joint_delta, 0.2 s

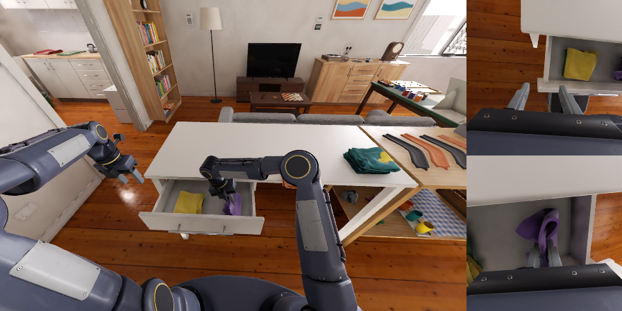R joints -18 66 35 77 -59 85 70, 462 43 792, 0 -31 -95, 0 -95 31, 11. L joints 30 8 9 90 -14 71 -18, 417 409 961, 10 -9 -99, 0 -100 9, 56. Torso joints 405. Base. Camera 57 6 1426, 75 4 -66, 5 -100 0

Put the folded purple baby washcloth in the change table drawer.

R474537499458485535507496 L500500500501500499500500
